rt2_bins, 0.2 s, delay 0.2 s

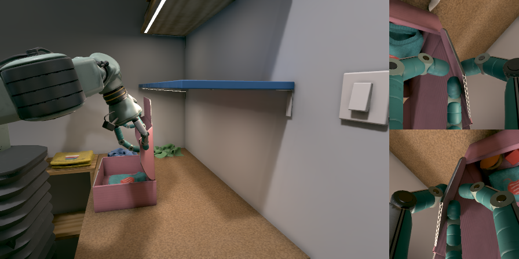R 524 -37 213, 42 14 -90, -53 84 -11, 15, tips 0 -15 147, 13 8 147, -14 8 147. L 512 342 212, 42 -12 -90, 47 88 11, 15, tips 0 15 133, 13 -8 132, -14 -8 133. Base. Camera 513 -765 385, 23 96 -17, 97 -23 1

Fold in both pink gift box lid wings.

0 125 130 128 132 129 121 233 128 128 128 128 128 128 128 128 128 125 125 128 124 129 136 232 128 128 128 128 128 128 128 128 128 128 128 128
